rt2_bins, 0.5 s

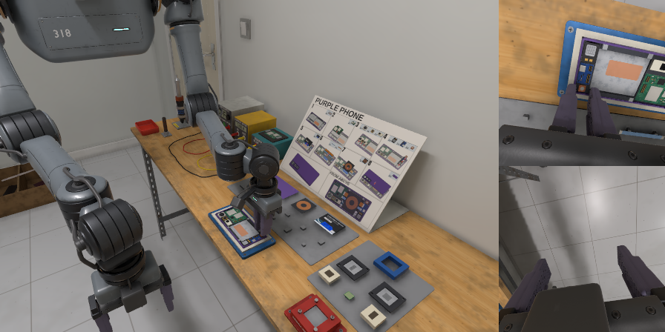R 598 -103 99, 0 0 -100, 0 -100 0, 94. L 478 245 44, 0 0 -100, -100 -2 0, 18. Base. Camera 973 -103 603, -73 45 -52, 53 85 -1

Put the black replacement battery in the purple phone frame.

0 128 128 128 128 128 128 0 147 187 141 128 127 130 48 128 128 128
